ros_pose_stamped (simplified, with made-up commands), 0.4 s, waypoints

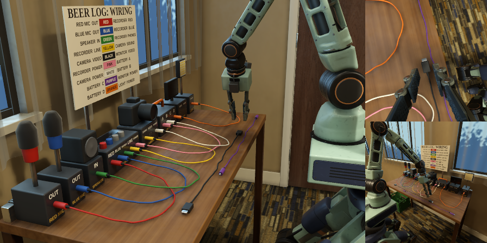R 364 -223 86, 0 -34 -94, -100 1 0, 31. Base. Camera 87 1077 480, 35 -89 -30, -93 -35 -3
pose: {position: {x: 0.3641, y: -0.2227, z: 0.0863}, orientation: {x: 0.694, y: -0.699, z: 0.123, w: 0.125}}
gripper: {position: 0.0310}
base: {forward: 0.0000, left: 0.0000, turn_left: 0.000}

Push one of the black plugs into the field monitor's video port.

pose: {position: {x: 0.3647, y: -0.2248, z: 0.0790}, orientation: {x: 0.693, y: -0.698, z: 0.125, w: 0.128}}
gripper: {position: 0.0270}
